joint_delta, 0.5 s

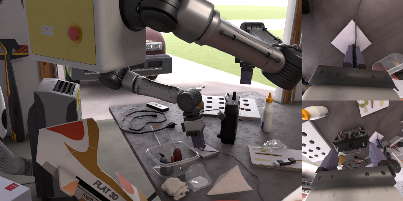R joints 53 43 -51 96 65 -103 -65, 543 -283 264, 0 0 -100, -96 -27 0, 84. L joints 42 -6 -90 76 40 -69 10, 353 -193 36, 7 -25 -97, -96 -27 0, 6. Torso joints 419. Base. Camera -584 -651 553, 77 56 -32, 59 -81 1

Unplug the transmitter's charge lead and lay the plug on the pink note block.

R500500500501500500500510 L496499499494498503501512 B500500500
